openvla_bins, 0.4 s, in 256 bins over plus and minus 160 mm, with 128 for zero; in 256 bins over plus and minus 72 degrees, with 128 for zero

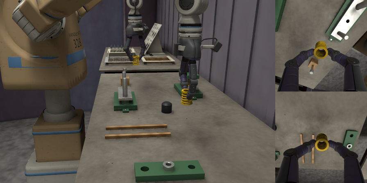R 137 2 696, 0 96 29, 11 29 -95, 25, tips 0 -19 145, 0 22 146. L -10 -152 1120, 0 95 30, -79 19 -59, 25, tips 0 21 146, 0 -21 146. Base. Camera 360, 0 -95 -30

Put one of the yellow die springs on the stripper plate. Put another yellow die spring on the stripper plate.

101 108 147 128 122 126 20 128 128 128 128 128 128 98 142 95 128 130 129 20 128 128 128 128 128 128 128 128 128
